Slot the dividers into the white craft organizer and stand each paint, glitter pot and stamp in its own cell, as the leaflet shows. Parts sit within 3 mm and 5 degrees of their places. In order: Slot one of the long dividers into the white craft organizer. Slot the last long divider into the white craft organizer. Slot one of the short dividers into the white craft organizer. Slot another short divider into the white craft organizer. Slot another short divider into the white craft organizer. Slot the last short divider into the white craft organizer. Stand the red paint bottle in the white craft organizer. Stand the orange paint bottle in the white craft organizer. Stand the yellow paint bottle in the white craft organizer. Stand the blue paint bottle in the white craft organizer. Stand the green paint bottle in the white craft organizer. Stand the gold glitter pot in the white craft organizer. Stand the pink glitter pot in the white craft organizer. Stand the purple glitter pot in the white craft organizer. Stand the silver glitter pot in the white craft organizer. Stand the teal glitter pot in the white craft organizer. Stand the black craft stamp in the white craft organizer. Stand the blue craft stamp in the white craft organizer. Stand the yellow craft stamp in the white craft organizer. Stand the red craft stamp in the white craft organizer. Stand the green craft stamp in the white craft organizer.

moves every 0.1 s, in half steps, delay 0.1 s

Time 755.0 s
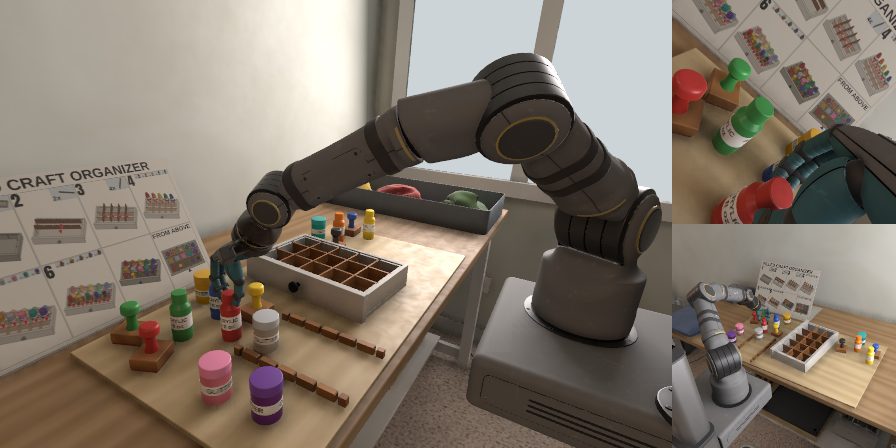C519 R457586390500600500425500566023t513522604i518557605m504558605e545506350

R501480503t502516495i499488497
R501450503
R505418516t502512497i499489498m500497500
R511396538t501510498i500492498m500498500
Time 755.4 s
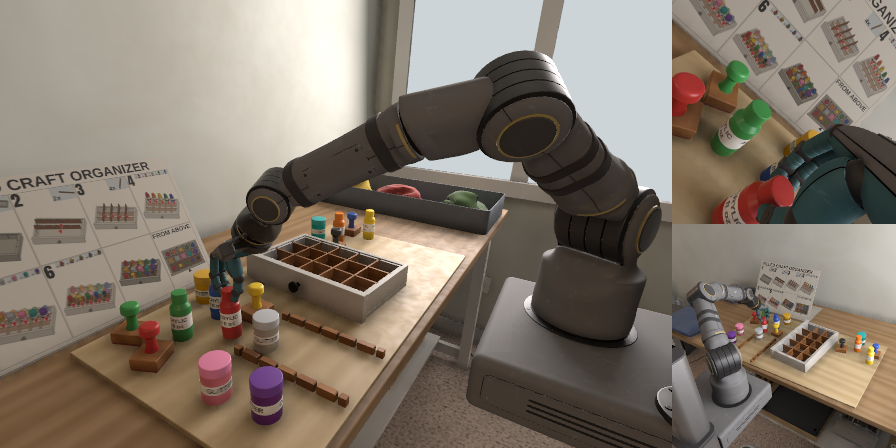C519 R457584390500600500425500566018t513525603i518556605m503555604e546505350

R520396568t502512496i500490497
R530412596t502514496i499489497m500497499
R537438616t502516494i499488496m500496498
R541460629t502516495
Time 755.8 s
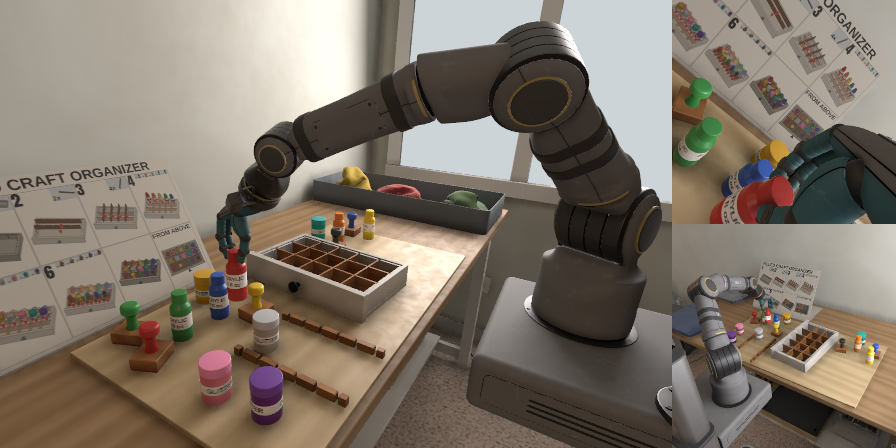C519 R459568398500600500425500566018t513525604i518556605m503555605e550497355

R542480637t502517495i499486496m501495499
R543492639
R543504639
R545512640
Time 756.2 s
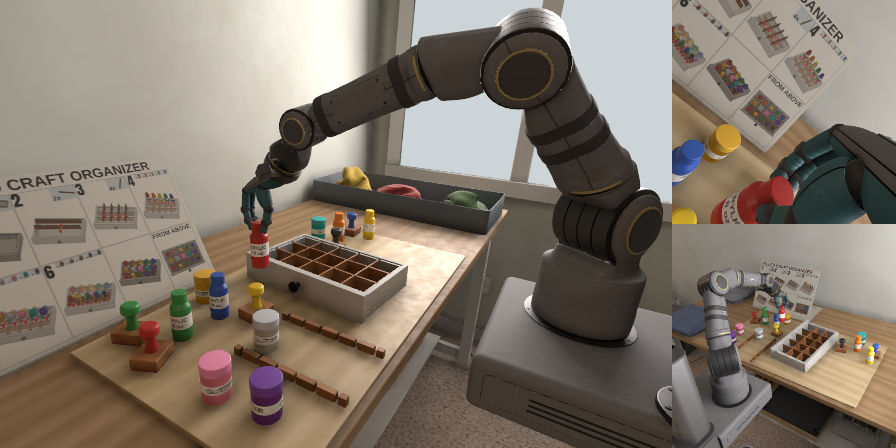C519 R466564419500600500425500566018t513525604i517556605m504555605e552492366

R543516639
R545518640e492510578
R543518639e493516580
R544520637
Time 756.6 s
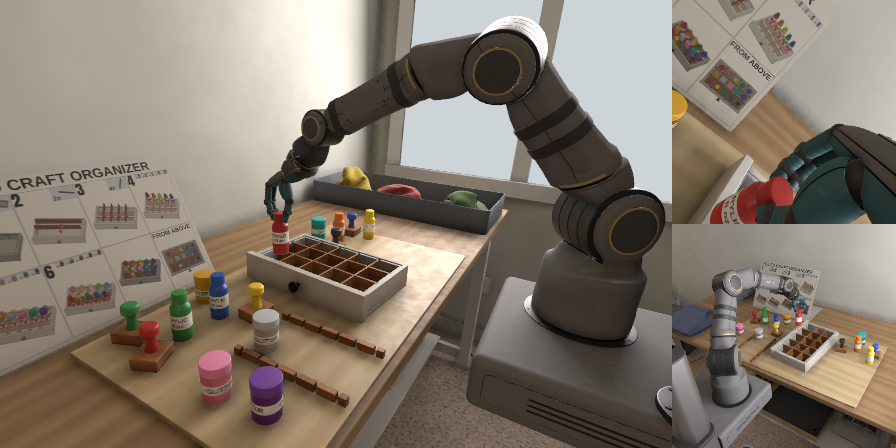C519 R473566441500600500425500566018t513525604i517556605m504555605e551492379

R542520637
R543520635
R539516621
R532514600
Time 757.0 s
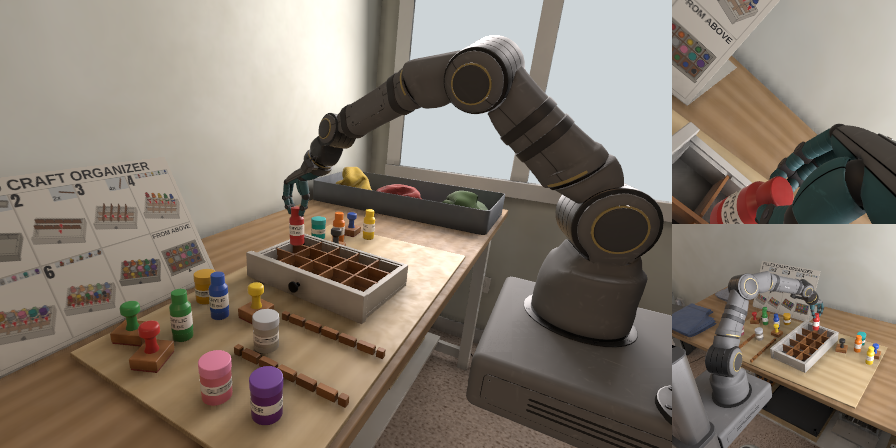C519 R479569463501600500425500566018t513525604i517556605m504555605e550496393

R523508567
R514504537
hold
R502500505
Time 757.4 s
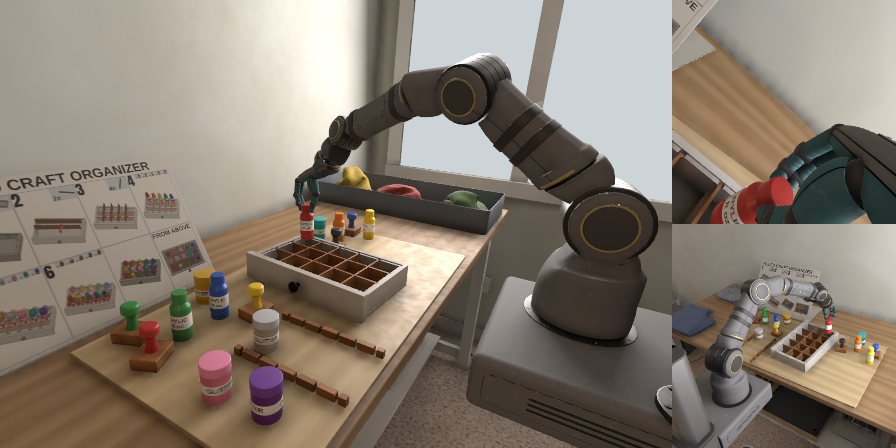C519 R483571476500600500425500566018t513525604i517556605m504555605e551500402

hold
hold
R502508496503500504500
R504522493506502506500
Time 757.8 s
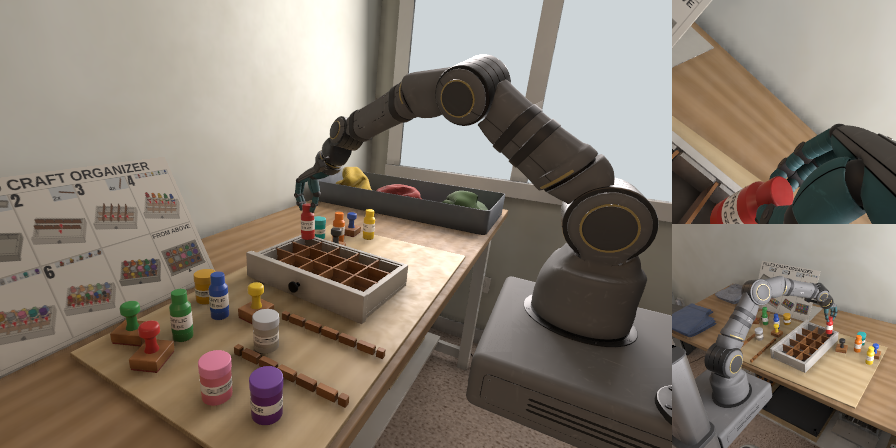C519 R484571476500600500425500566018t513525604i517556605m504555605e551501402

R504540493
R503556495
R501558498
R500550500499500502500
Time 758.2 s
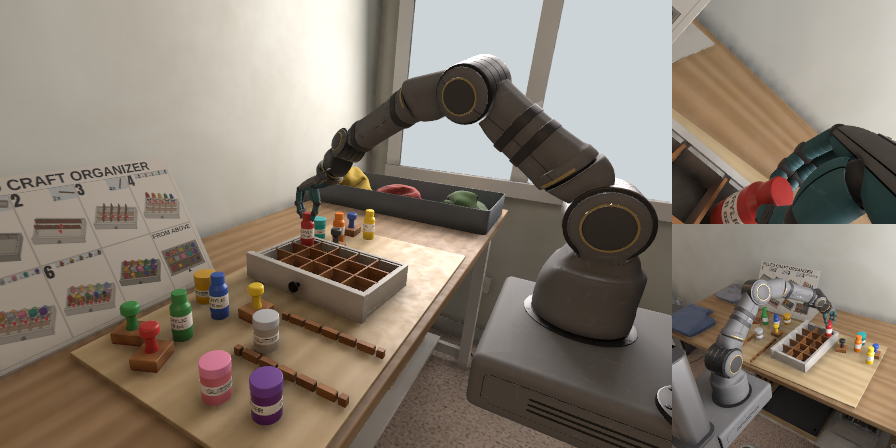C519 R484578476498600503425497566018t513525604i517556605m504555605e551500402

R500534500
R500520500
R502510501
hold
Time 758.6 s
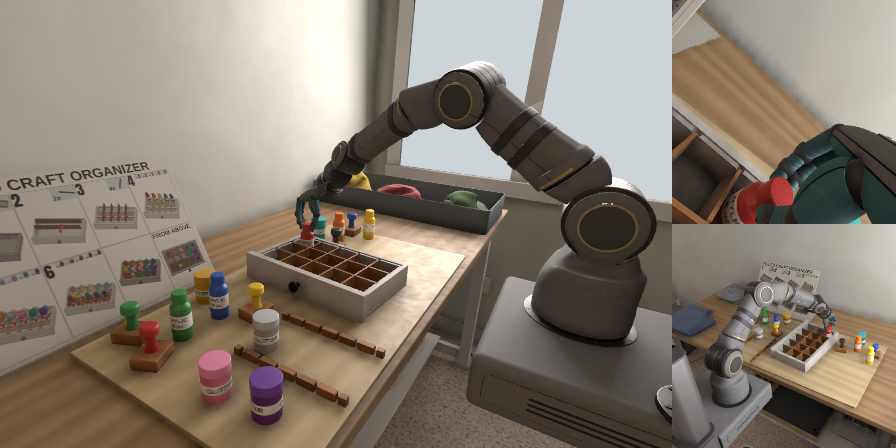C519 R484584476497600502425496566018t513525604i517556605m504555605e550503404

hold
Rt502513496i500490497m500496498
Rt501504499i500497499m500499499
R500500500500502500500t500499500i500501500m500501500
Rt500499500m500502500
Rt500499500i500502500m500502500
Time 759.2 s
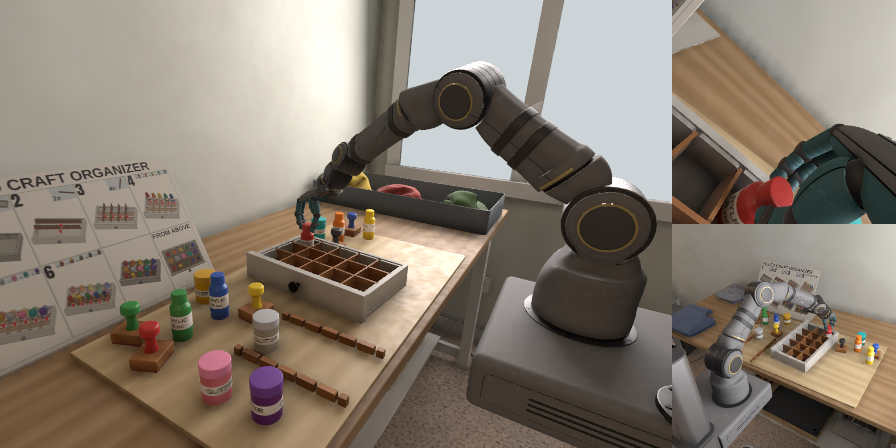C519 R484584475497600502425496567021t513523604i518557605m504555605e550503405

R501494503500502500500t500498500i500502500m500503500
R505472507t500494500i500506500m500505500
R510448519500504500500t500492500i500506500m500506501
R528444549499512497500t500494500i500504500
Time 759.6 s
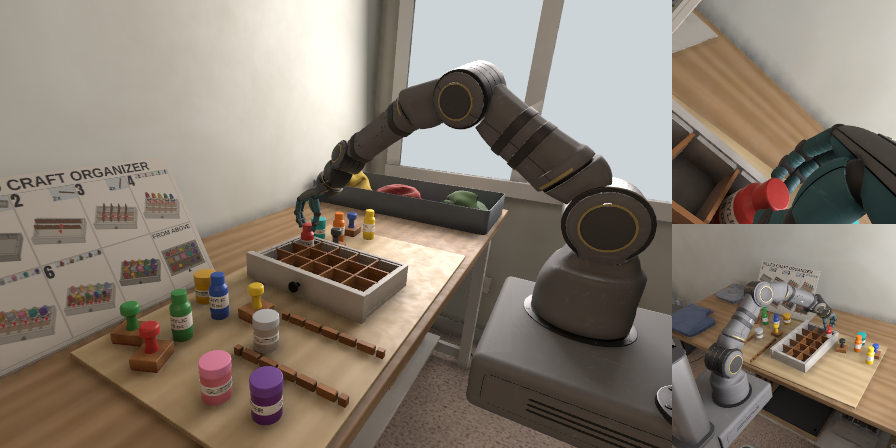C519 R484582476497600502426496567029t513519604i518561606m504560605e550502404

R546458582499522497500t500497500m500503500
R563478607497530496500
R569492620496534498500
R569498620496534498500
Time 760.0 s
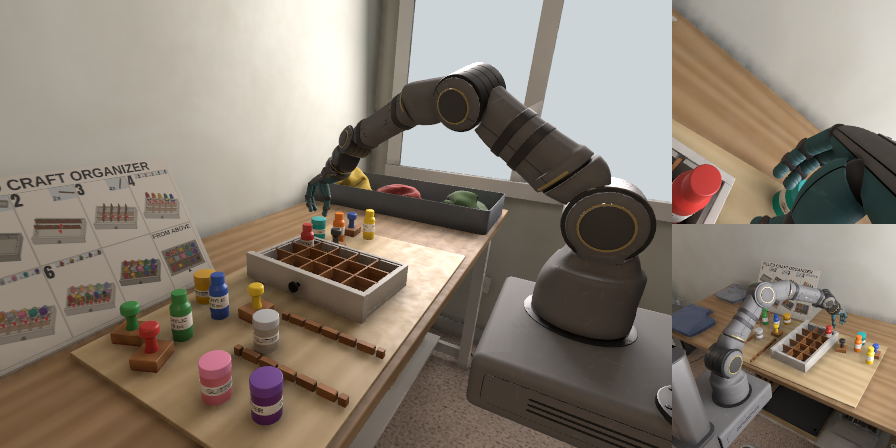C519 R491575488499600502434498576036t512515604i518564605m504563605e551503406

R567502616498532499500
R557504597498528499500
R543504576500522500500
R525502546
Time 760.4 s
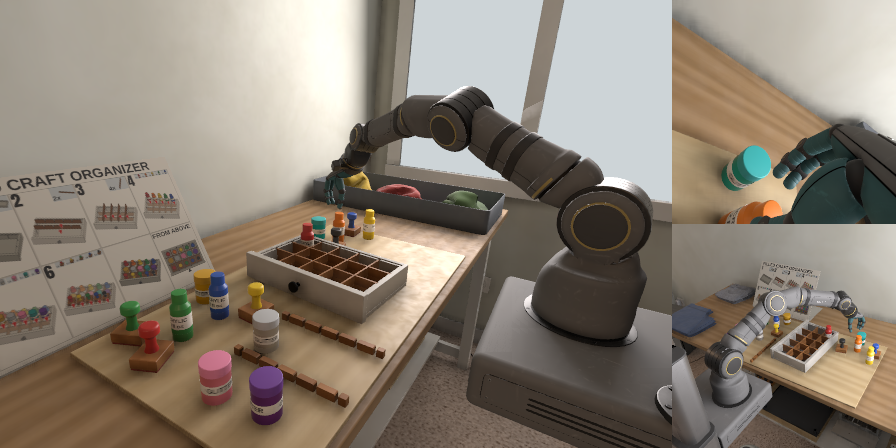C519 R501576506500600500448500586036t512515604i518564605m504564605e552512415

R513502523
R505500507501502498500
hold
hold
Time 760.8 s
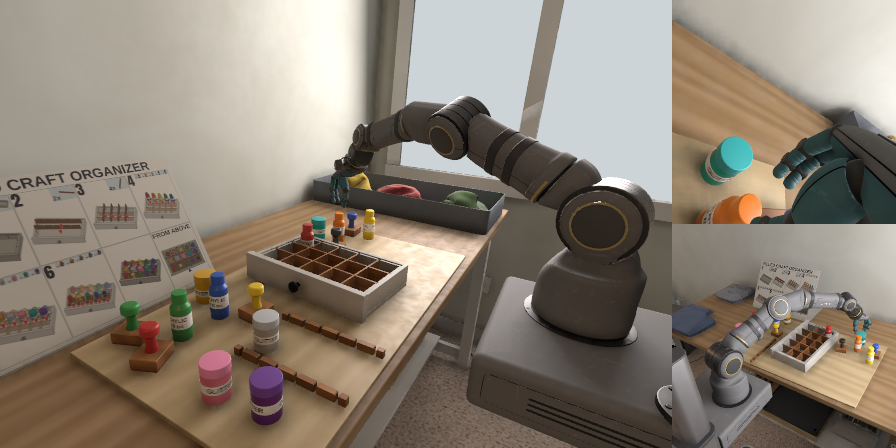C519 R504576510500600500452500588036t512515604i518564605m504564605e552516419

hold
R500522500
R500546500e491518500
R500558500e490524501
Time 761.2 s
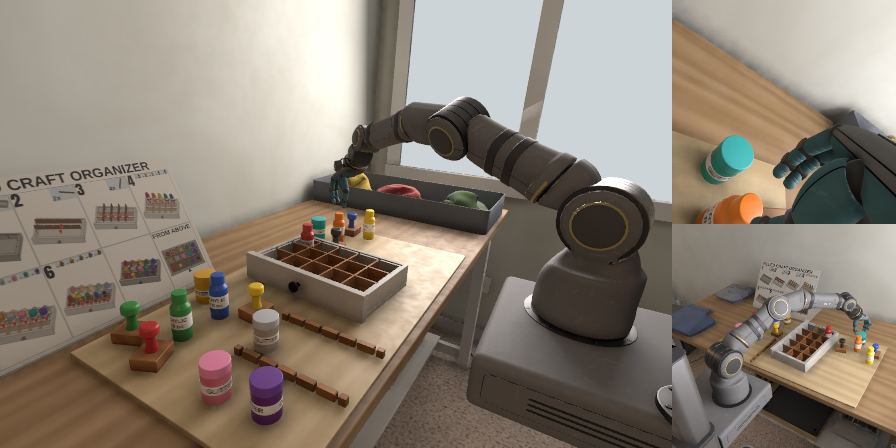C519 R504578510500600500452500588036t512515604i518564605m504564605e552516419

R498554499
R500536500
hold
hold
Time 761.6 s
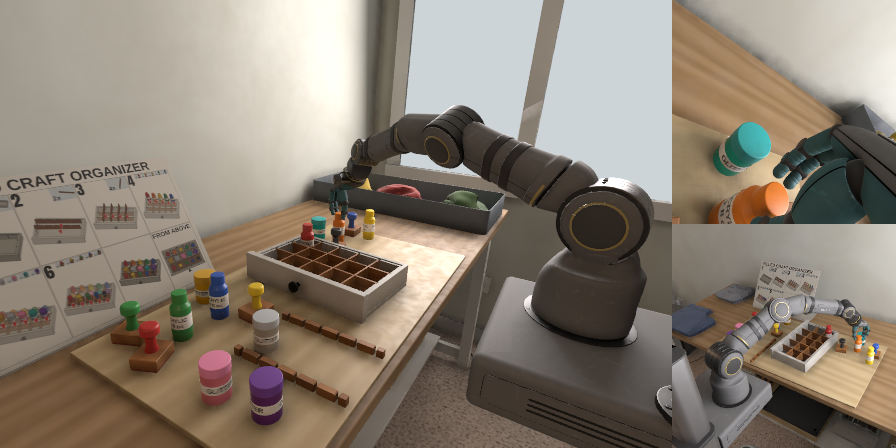C519 R504586510501600500452500588036t512515604i518564605m504564605e551520419

hold
hold
Rt500503500i500497500m500498500
Rt500509500i500491500m500492500
Rt500507500i500493500m500493500
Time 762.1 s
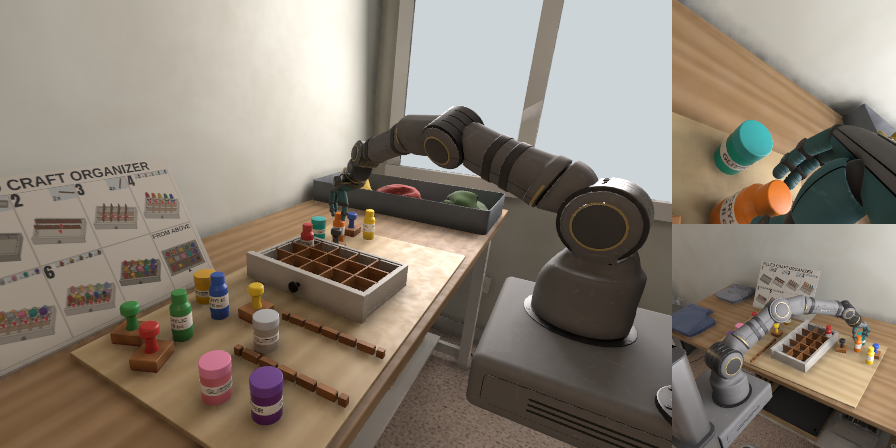C519 R504586510500600500452500588033t513516604i518562606m504563605e551520419

Rt500506499i500496499m500499500
Rt501512497i500493498m500497499
Rt502518494i499488496m500495498
R500494500t501514496i499490497
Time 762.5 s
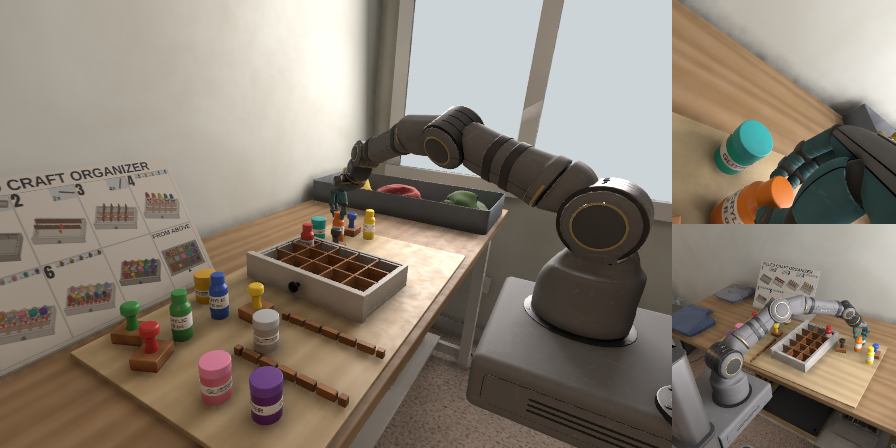C519 R504586510500600500452500588020t513524604i518557605m504557605e551520419

R499466497500502500500t502513496i499488497
R499434493
R495406475500506500500
R491394450500510500500t502514495i500488496
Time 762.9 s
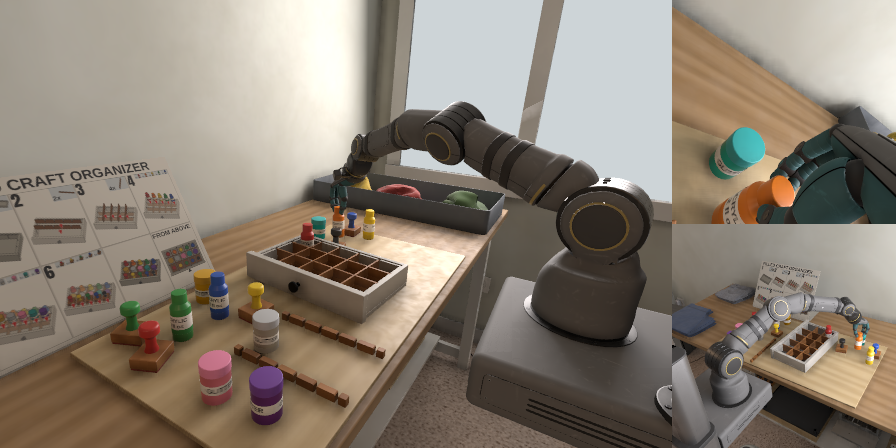C519 R503580509500600500453500588018t512525604i517556605m503555604e551518418

R481408417500512500500t502516495i500487496
R478432390500514500500m500497499
R474462372498514499500t502515495i499488496
R472486362498514499500
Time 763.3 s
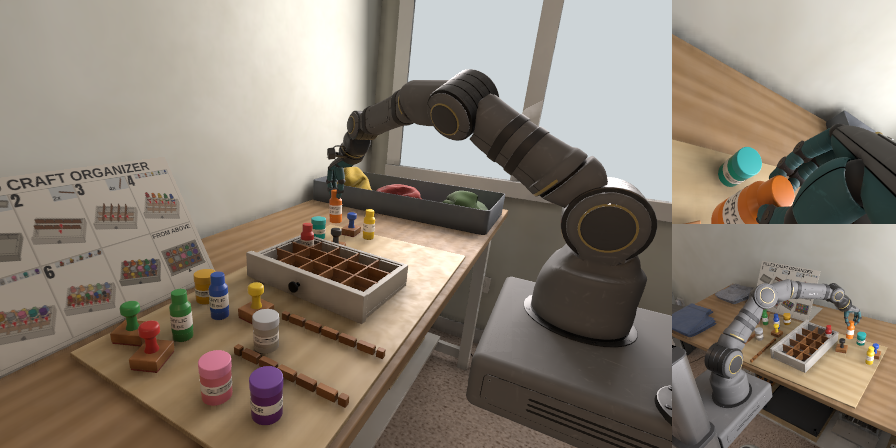C519 R501567497500600501458499591018t512525604i518556605m503555604e549506407

R473504360498514499500
R474518368498514499500e483476388
R480528394501512498500
R486534424
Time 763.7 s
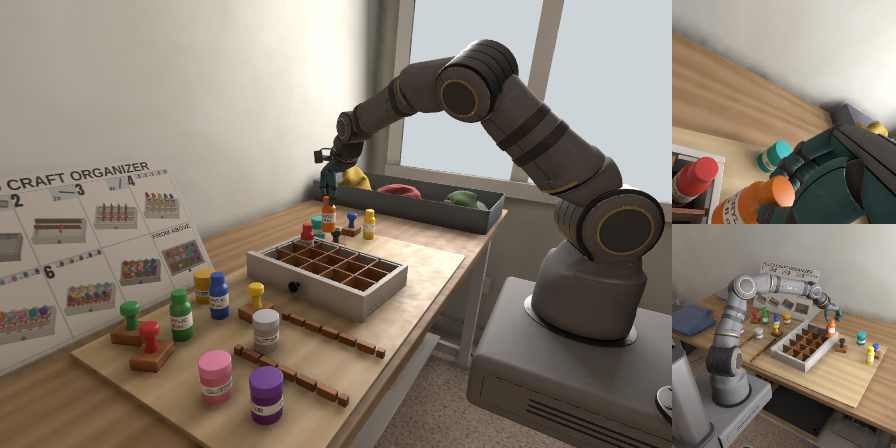C519 R496567475500600500465500594018t512525604i518556605m503555604e547498389

R493526458501504498500
R497516480498502499500
hold
hold
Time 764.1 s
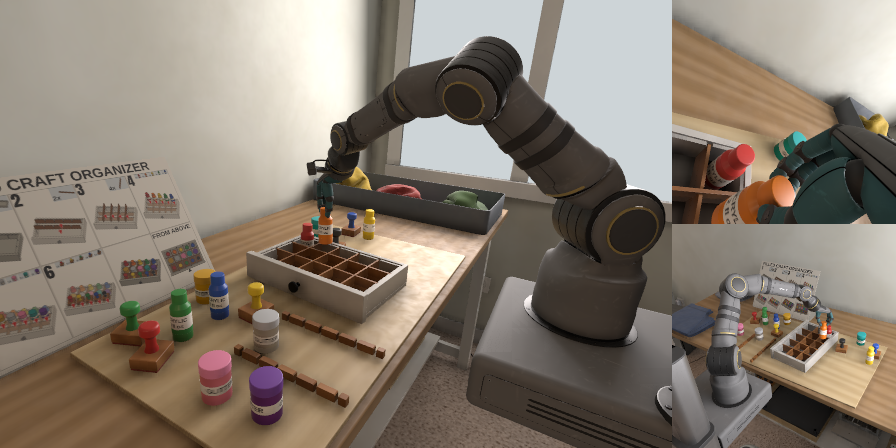C519 R495571468500600501468500595018t512525604i518556605m503555604e545498381

hold
hold
R502508496505500503500
R504518493511500506500
R504538493
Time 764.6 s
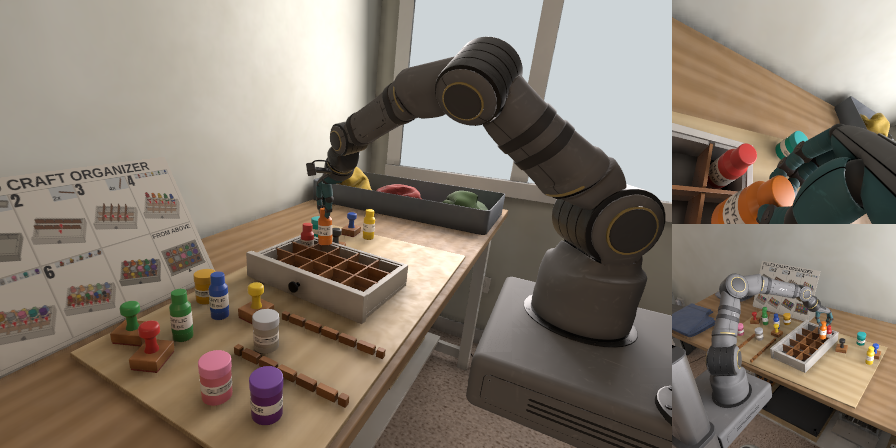C519 R495572467500600501468500595018t512525604i518556605m503555604e545499381

R503554495
R501558498
R500552500
R502538501
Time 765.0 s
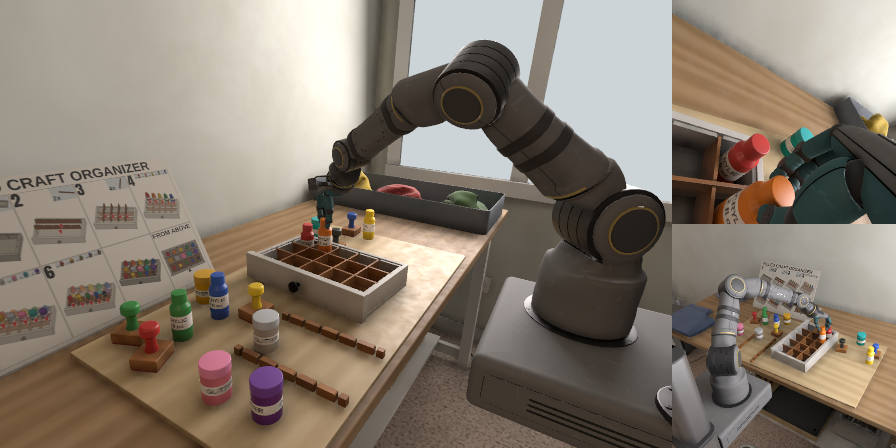C519 R495579467498600505468495595018t512525604i518556605m503555604e543500379

R502524501
hold
R500504500502500501500
hold
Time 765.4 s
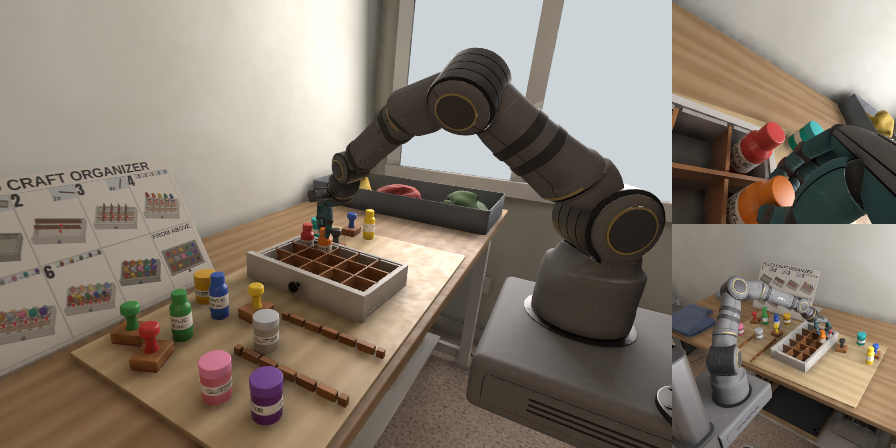C519 R495584467498600505468495595018t512525604i518556605m503555604e542502381

hold
Rt503515496i499487496
hold
Rt502508498i499494498m500498499
